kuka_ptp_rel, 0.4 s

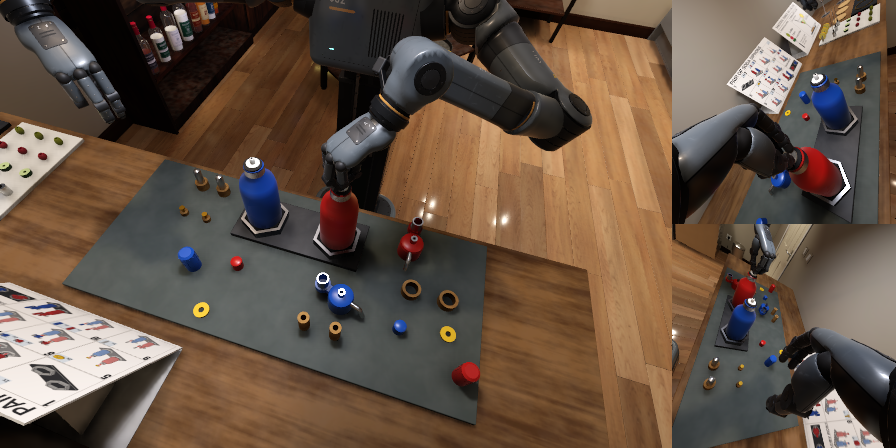R joints 32 81 -1 97 111 -90 -35, 532 -381 307, 0 0 -100, 51 86 0, 54, tips 17 11 124, 27 82 125, 6 82 125, -13 41 66. L joints 49 56 -34 130 68 -78 29, 510 59 241, 0 -2 -100, -71 70 -2, 1, tips 17 -37 124, 24 -54 125, 6 -54 125, -13 -42 59. Torso joints 720. Base. Camera 910 147 704, -54 -13 -83, -28 96 4

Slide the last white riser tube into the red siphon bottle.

R: PTP_REL {A1 0.05, A2 -0.02, A3 -0.05, A4 -0.03, A5 -0.02, A6 -0.01, A7 -0.01}
R: GRIP(54.5)
L: PTP_REL {A1 -0.16, A2 -0.08, A3 -0.21, A4 -0.06, A5 -0.29, A6 0.18, A7 -0.05}
L: GRIP(0.0)
